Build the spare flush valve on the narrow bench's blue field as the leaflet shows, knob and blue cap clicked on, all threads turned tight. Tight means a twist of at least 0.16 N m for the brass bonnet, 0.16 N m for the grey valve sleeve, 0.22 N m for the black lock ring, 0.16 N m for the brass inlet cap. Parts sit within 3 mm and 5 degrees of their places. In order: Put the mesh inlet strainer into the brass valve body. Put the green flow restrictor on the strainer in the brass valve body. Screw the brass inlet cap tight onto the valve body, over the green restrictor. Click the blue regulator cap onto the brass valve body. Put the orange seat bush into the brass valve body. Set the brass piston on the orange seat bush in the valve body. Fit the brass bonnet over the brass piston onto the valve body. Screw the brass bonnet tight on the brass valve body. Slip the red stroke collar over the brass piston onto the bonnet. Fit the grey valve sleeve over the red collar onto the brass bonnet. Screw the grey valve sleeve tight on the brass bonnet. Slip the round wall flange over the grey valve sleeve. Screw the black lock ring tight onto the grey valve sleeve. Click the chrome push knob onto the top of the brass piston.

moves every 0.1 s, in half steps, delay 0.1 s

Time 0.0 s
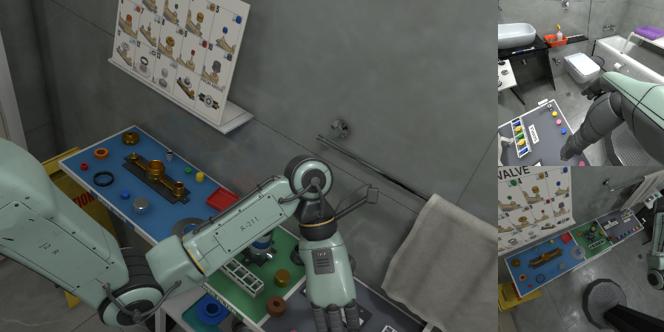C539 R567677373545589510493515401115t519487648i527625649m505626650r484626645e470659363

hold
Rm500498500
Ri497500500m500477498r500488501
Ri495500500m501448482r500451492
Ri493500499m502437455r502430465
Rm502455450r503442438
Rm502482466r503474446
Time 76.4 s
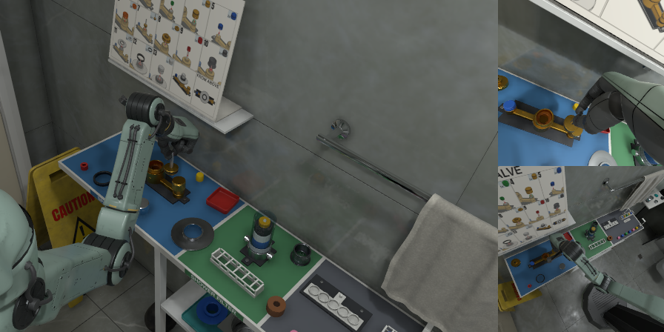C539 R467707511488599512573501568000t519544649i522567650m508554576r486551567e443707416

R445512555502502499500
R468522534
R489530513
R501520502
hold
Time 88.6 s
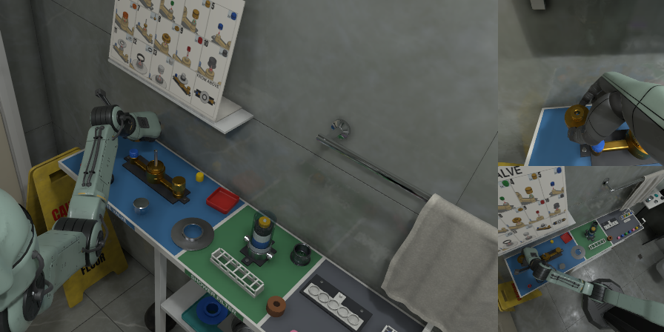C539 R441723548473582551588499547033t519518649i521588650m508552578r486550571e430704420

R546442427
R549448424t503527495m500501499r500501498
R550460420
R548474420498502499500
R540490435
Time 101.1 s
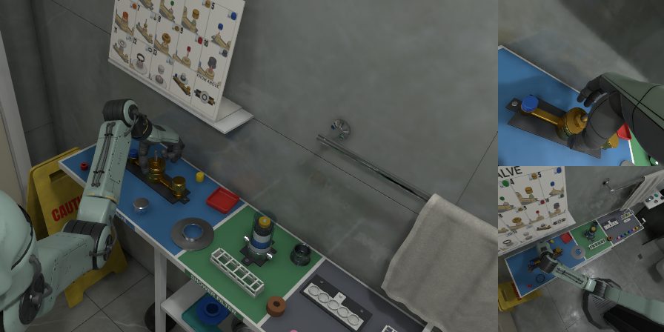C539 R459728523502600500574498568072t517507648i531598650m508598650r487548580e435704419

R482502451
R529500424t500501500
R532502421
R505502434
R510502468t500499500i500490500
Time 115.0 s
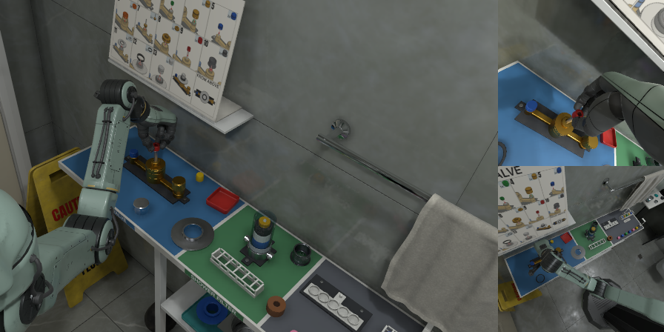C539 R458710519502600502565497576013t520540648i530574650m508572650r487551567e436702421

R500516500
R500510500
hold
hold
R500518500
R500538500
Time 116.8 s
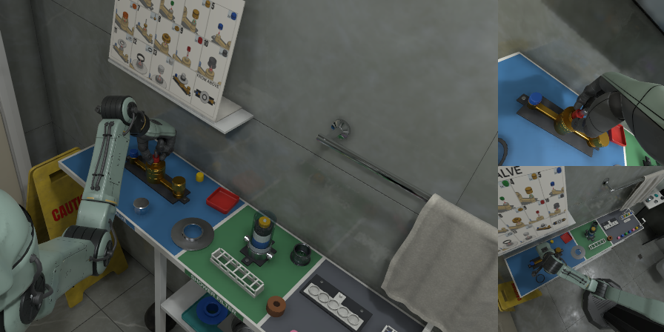C539 R458721519502600502565497576017t519538649i530575650m509573650r487552567e435707417

Rt500494500i500506500m500508500r500498505
Ri500504500m500506500r500499506
Rr500499506
R500498500t500499500i500501500m500501500r500499506
R500484500t500496500i500504500m500504500r500499505
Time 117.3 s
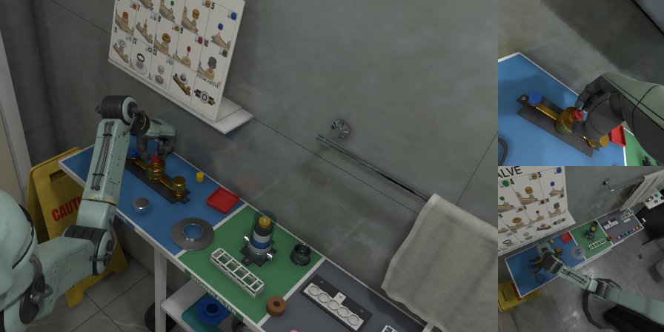C539 R458721519502600502565497576029t519532648i530581650m509581650r487550573e435707417

R503470497501502502500t500492500i500507500m500508500r500498505
R521466486506506507500t500489500i500510500m500510500
R541468470509506510500t500489500i500511500m500511500
R561470450509502510500t500489500i500511500m500510500
R572470436509500510500t500491500i500508500m500508500
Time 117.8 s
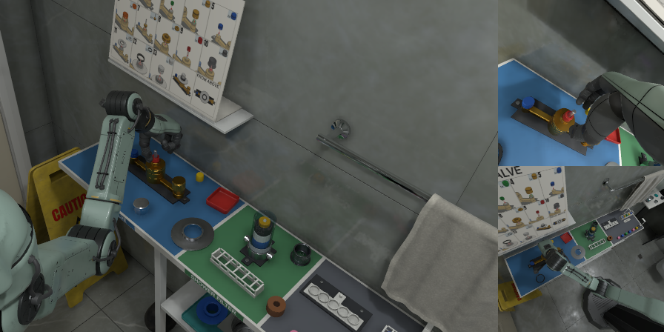C539 R464713515497600507567497574055t519519648i530593650m509594650r487548580e441708415

R574474430507500509500
R573476426504500507500
R573478426504500507500
R573480426504500505500
R573482426501502504500
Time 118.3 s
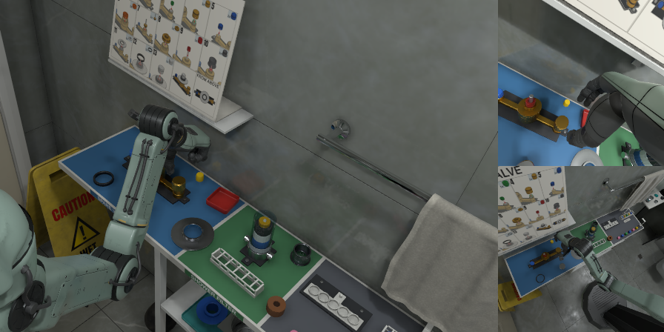C539 R482706497490599513567497574068t519512648i530599650m509600650r487548580e452713407

R573484426501504504500
R575486427501504502500
R576488429501506502500
R576490429501508502500
R578492430498510501500
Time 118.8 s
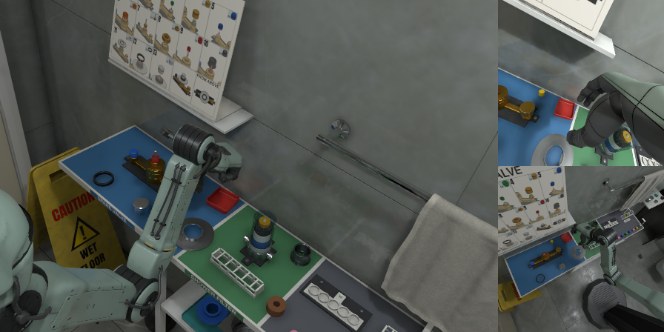C539 R504702475488598516571497571068t519512648i530599650m509600650r487548580e467716396

R579494434498512501500
R582496438500514500500
R585500439499516498500
R586504443498520499500
R588512451498524499500
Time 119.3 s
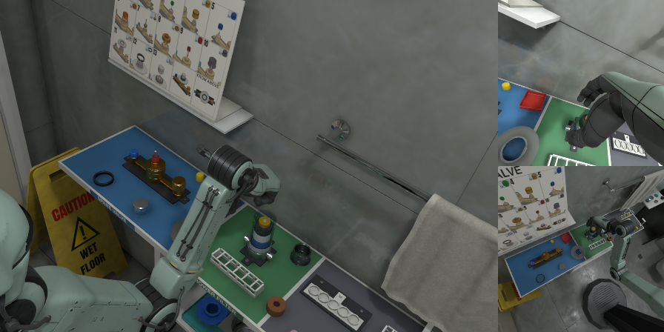C539 R528701457490598518579497561068t519512648i530599650m509600650r487548580e477716388

R590518458498528499500
R588526467498532499500
R585534478497536497500
R577546493497538497500
R568556506497536497500
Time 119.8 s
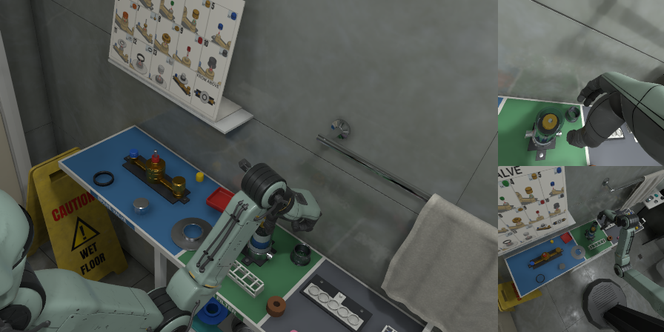C539 R552708447495598518594498535068t519512648i530599650m509600650r487548580e482715385

R555570518499534496500
R542578524499530498500
R523572523499522498500
R509556516501512498500
R501532510
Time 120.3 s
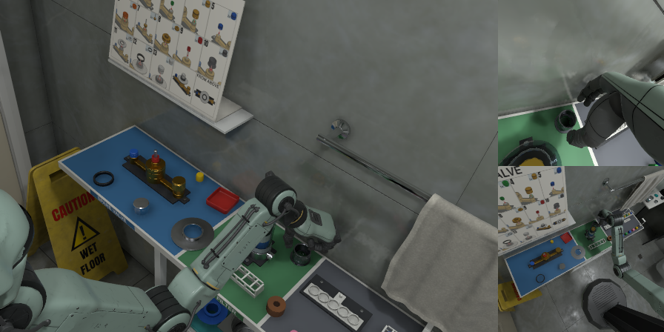C539 R564725451500599517599499510068t519512648i530599650m509600650r487548580e480715386

hold
R498500501499500498500
hold
R499502502t500504500i500498500m500498500
R500514506t500507500i500495500m500495500
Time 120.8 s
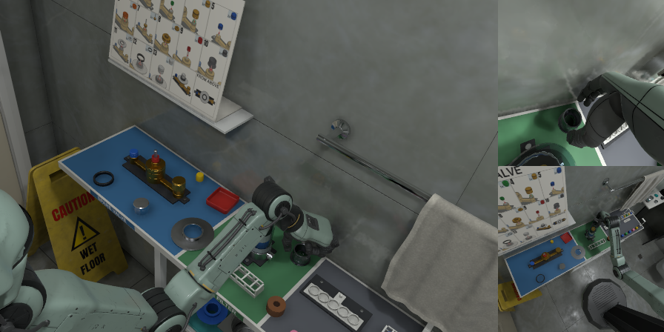C539 R564729452501599517600497508068t519512648i530599650m509600650r487548580e478717385

R501526510
R501530510t500505500i500495500m500495500
R500528506t500504500i500495500m500495500
R501516504i500495500m500495500
Rt500503500i500495500m500495500
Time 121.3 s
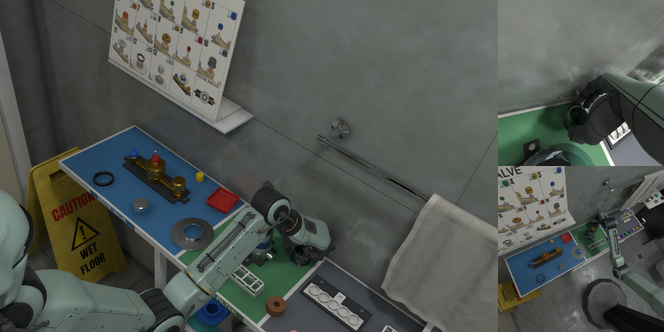C539 R565736454501599517600497508052t519521648i530592650m509592650r487548580e477718385

Rt500503500i500495500m500495500
Rt500499500i500495500m500495500
Ri500495500m500495500
Ri500495500m499500500
Ri500495500
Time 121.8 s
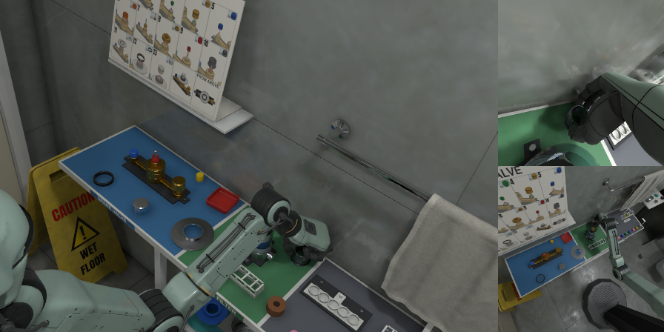C539 R565736454501599517600497508045t519521648i530585650m509585650r487548580e477718385

Rt500502500i500499500m500499500
Rt501508499i500498499m500495499r500501498
Rt501514498i499495498m500493498r500500496
R500496500t501516498i499493498m500493498
R498476501r500500496
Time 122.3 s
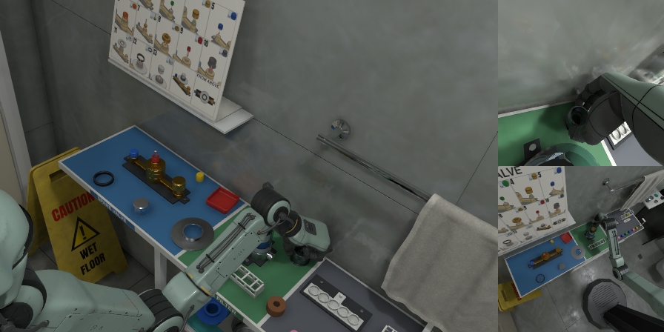C539 R565736454501599517600497508042t519522648i531582650m508583650r487549578e477718385

R497452503502498499500t501515498i499492498m500492498r500500497
R493432510r500500497
R488422518504498501500r500501497
R480426524507496502500r500501497
R473436528506496500500
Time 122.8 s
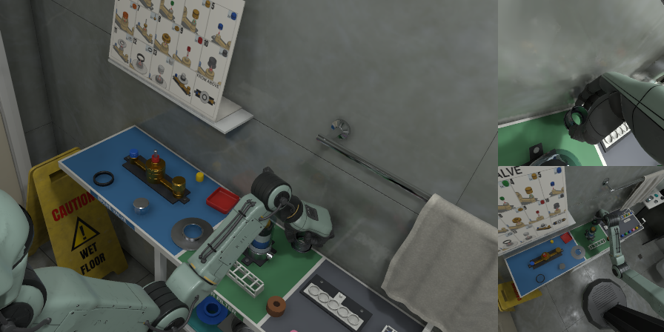C539 R563722457501598519599497510041t519523649i531582649m508583650r487549572e479714389

R467448532506498500500r500501497
R460458536507498502500
R452466538507496502500
R445470540506496500500i499492499r500502499
R431474544506496500500
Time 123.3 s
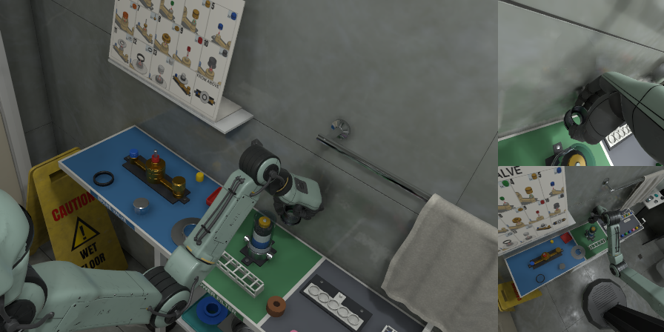C539 R551708467500596526599497513041t519523649i531582649m508583650r487550568e477710396

R420480549505496503500
R415486551505494503500
R411490552504494501500
R408496551504494501500
R410500548502494501500
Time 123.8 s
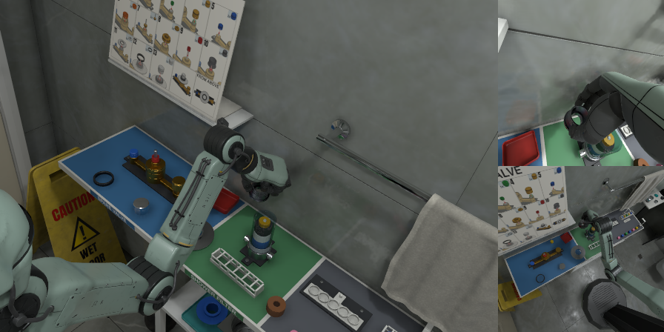C539 R531704480498595530599497517041t519523649i531582650m508583650r487552568e469711401

R411504546501494502500
R412506543500492500500
R414506543500492500500
R416506542498492501500
R415506545498492501500
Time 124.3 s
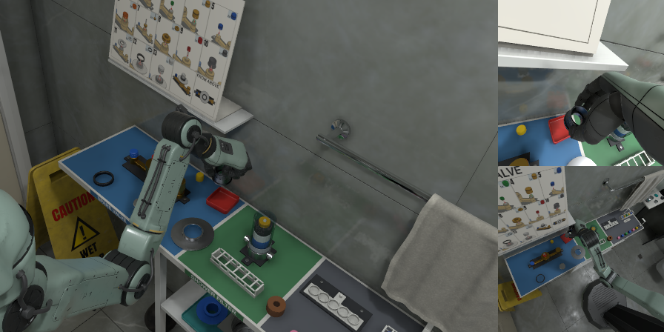C539 R505705493496595531597497523041t519523649i531582650m508583650r487552568e456713406

R411508546496490501500
R408506549496490499500
R406506551496490499500
R406504551493488498500
R413500551491486498500
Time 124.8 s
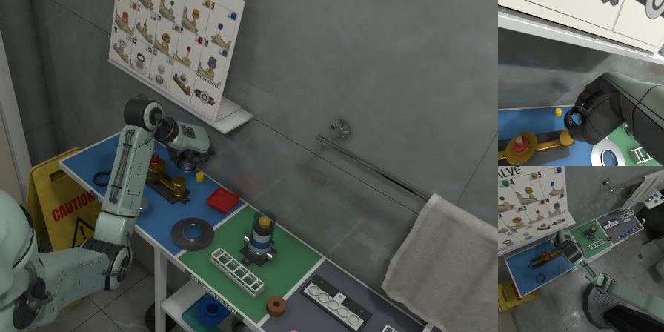C539 R480707506494596527595497531041t519523649i531582650m508583650r487552568e444710413

R424496548491486498500
R437494542493486496500
R454496536493488496500
R472502525493490498500
R487518512498492499500
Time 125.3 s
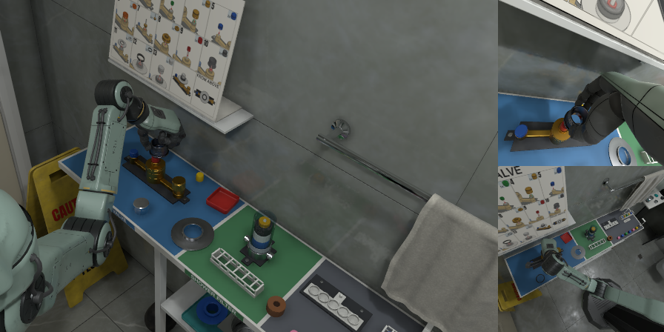C539 R460707519495598517590497544041t519523649i531582650m508583650r487552568e434701422

R497534503
R500526500
hold
hold
hold
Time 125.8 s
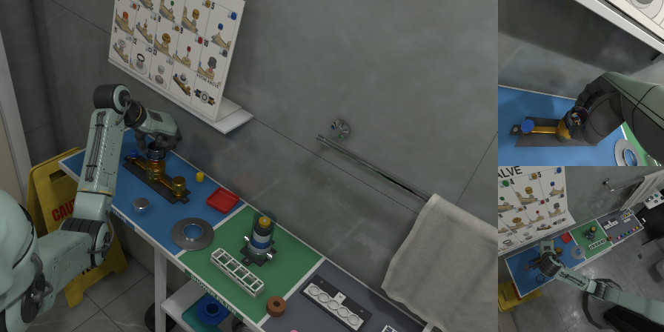C539 R459712520495599516589497546041t519523649i531582650m508583650r487552568e434704420

R500518500
R500534500
R500534500
R500524500500504500500
R499512498500516500500
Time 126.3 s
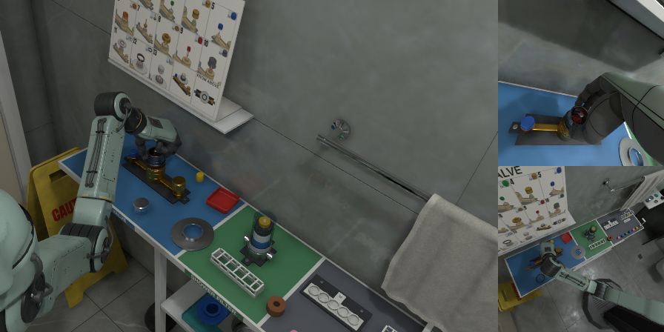C539 R459719520495599516589497545041t519522649i531581650m508583650r487552568e433706418

R499504498500530500500
R499502498500536500500
R499502498500536500500
R499502498500536500500
R499502498499534498500
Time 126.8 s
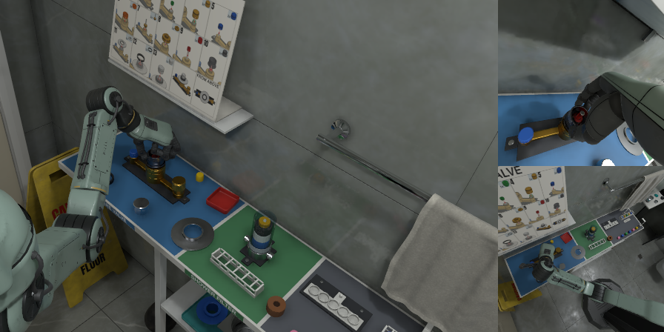C539 R459719520499598518598498518040t519522649i531582650m508583650r487552568e430702422

R500502500499520498500
hold
hold
R502502499
R502502499498500501500t501512498i499495498m500495498
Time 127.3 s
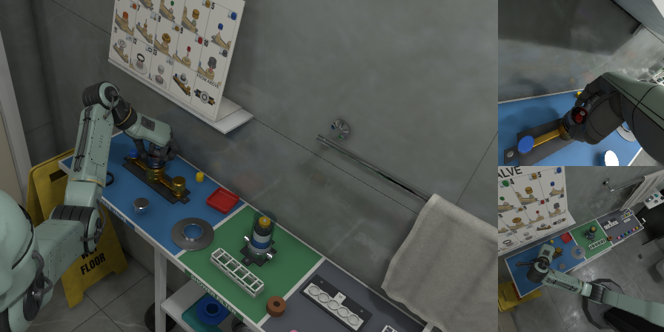C539 R459719520502598518600497506040t519522649i531581650m508582650r487552568e429698424

R502504499t500504500i500498500m500498500
Rt500499500i500501500m500501500
hold
R500502500i500501500m500501500
Rt499500500i500501500m500501500
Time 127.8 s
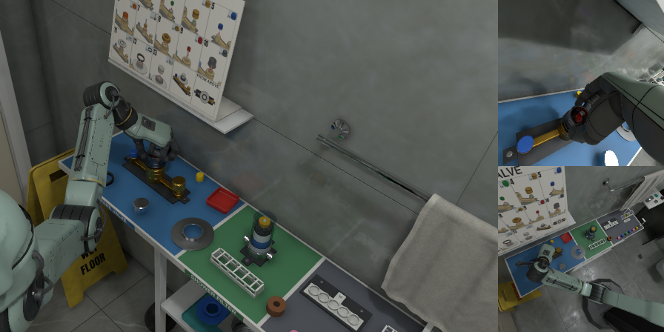C539 R459719519502599517600497505044t519520649i531583650m508584650r487552568e429698425

R500498500500498500500t500498500i500503500m500503500
R500498500498490501500t500494500i500508500m500509500r500499503
R501500502496480499500i500509500r500499506
R501500502493472498500t500498500r500499506
R501500502493470498500t500502500r500499506
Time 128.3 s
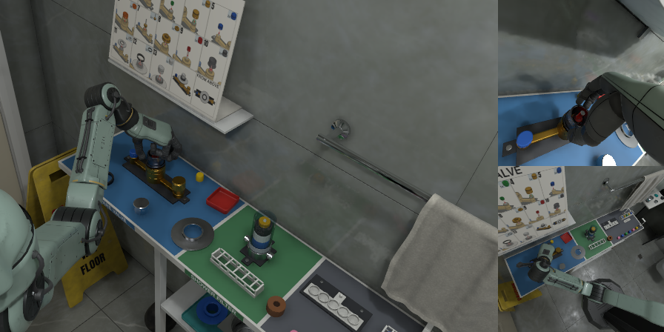C539 R459719520501599513598497520059t519515649i531592650m508593650r487551573e430700423

R500498500494470500500t500504500r500498505
R500498500493468498500r500498505
R499498502493468498500t500502500
R499500502493470498500
R498500501493470496500
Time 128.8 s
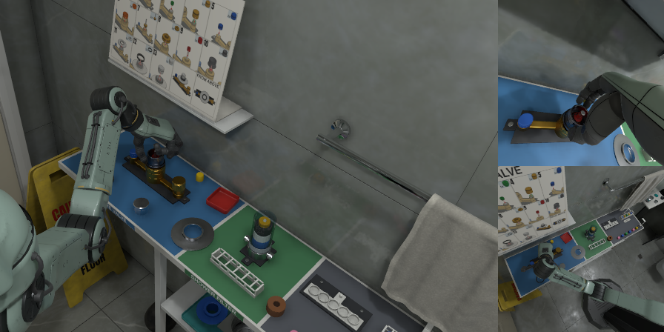C539 R458719520499600507589497545055t519519649i531593650m508593650r487548580e432702422

R498500501493470496500
R500500500495472497500
R500500500497476497500
R500500500498486499500
hold
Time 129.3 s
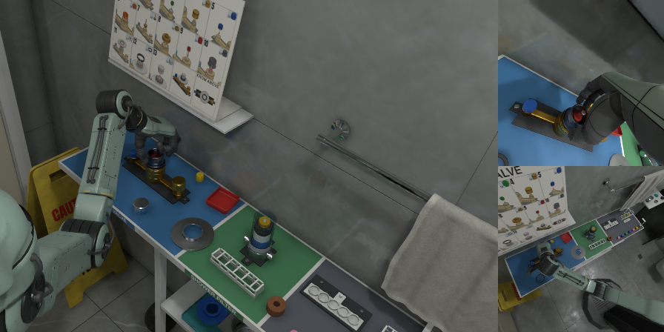C539 R458719520502600502574497567055t519519649i531593650m508593650r487548580e434704420

R500500500500500500500
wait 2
R500498500
R496498501
R478496502
R466496499
R498498469
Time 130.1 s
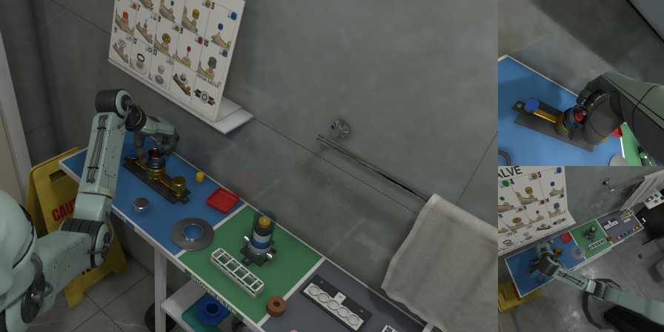C539 R455719520502600501574498567056t519519649i531593650m508594650r487548580e432704420

R530500438
R525502433m500493499
R504502449i498490500m500498500
R516502477i499489499
R538502508i500489499m500501500
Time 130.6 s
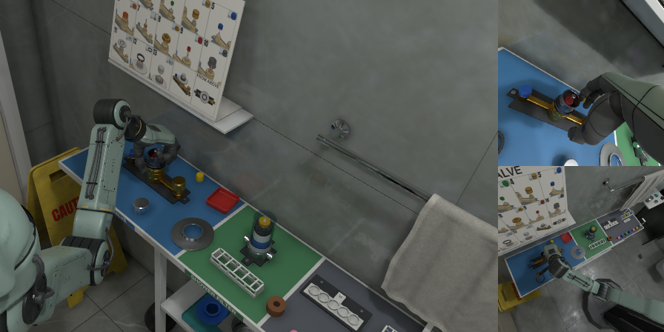C539 R459718508502600502574497567058t519519649i531600651m508592650r487548580e434711413

R532500549i500495499
R510498580i500501500
R479498574i500503500
R458500549
R447500513t507507500i500502500
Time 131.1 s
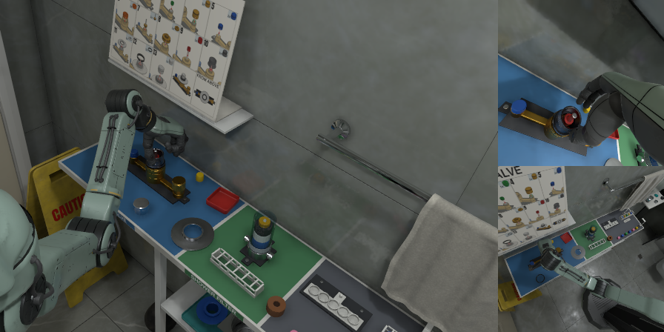C539 R461719522502600500574499567062t513511648i530592650m508593650r487548580e435701422

R455502479t507510500
R494504448t502504500
R530500429t499500500
R525502433t499499500m499494499
R503504451i499490500
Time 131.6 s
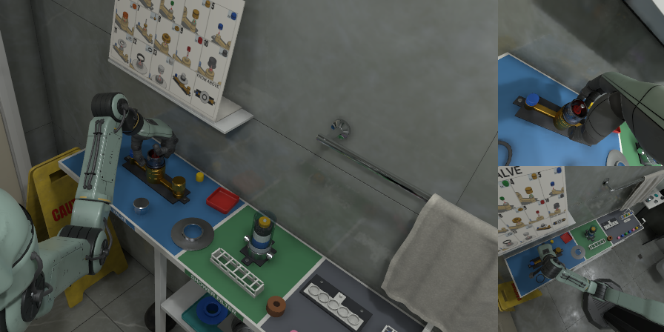C539 R459719512502600502574497567058t520520649i531601650m508594650r487548580e434710414

R517502479t500499500i500489500m500499500
R538500508i500489500
R530500550i500495500m500501500
R508500581i500501500
R481498574i500503500
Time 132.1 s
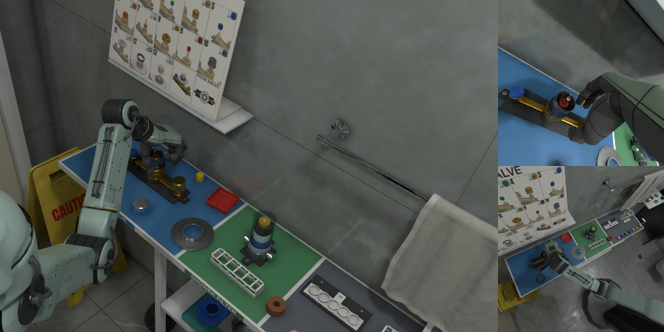C539 R464719512502600501574498567053t520519649i531589650m508593650r487548580e437708416

R460498549i500503500
R446498515t506507500
R453502480t506510500i500501500
R493502446t502504500
R530500429t500500501m500499500
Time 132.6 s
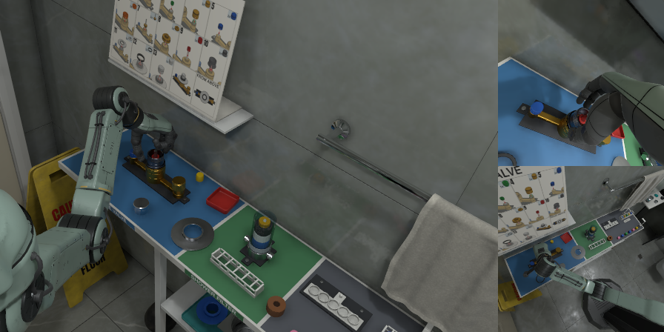C539 R454719521502600501574498567055t520519648i531593650m508594650r487548580e432703421

R525504433t499499500m500494499
R503504451i498490500
R515502479i499489500
R538502508i500489499
R533500551i501495499
